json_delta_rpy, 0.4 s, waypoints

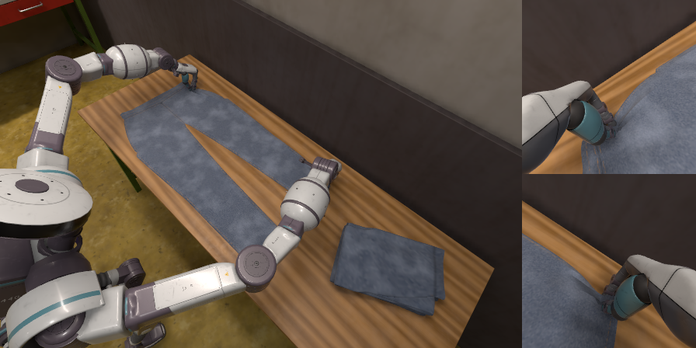R 1075 -106 21, 0 0 -100, 97 23 0, 0, tips 22 45 153, 32 63 155, 6 63 153. L 824 768 23, 2 -1 -100, -97 -24 -1, 0, tips 21 -45 154, 30 -62 155, 7 -60 153. Base. Camera 425 -530 1102, 32 46 -83, 85 -53 3

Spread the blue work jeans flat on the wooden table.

{"right": {"position": {"x": 0.9, "y": -1.1, "z": -4.0}, "rotation": {"roll": -0.1, "pitch": 0.0, "yaw": 0.0}, "thumb": {"thumb_x": 2.5, "thumb_y": 32.0, "thumb_z": -12.6}, "index": {"index_x": -3.4, "index_y": -21.4, "index_z": -10.1}, "middle": {"middle_x": 0.9, "middle_y": -8.3, "middle_z": -4.2}}, "left": {"position": {"x": 0.2, "y": 2.3, "z": -4.6}, "rotation": {"roll": 0.1, "pitch": 0.2, "yaw": -0.1}, "thumb": {"thumb_x": 4.7, "thumb_y": -32.6, "thumb_z": -13.0}, "index": {"index_x": -2.1, "index_y": 22.1, "index_z": -9.7}, "middle": {"middle_x": 0.2, "middle_y": 6.5, "middle_z": -3.7}}}
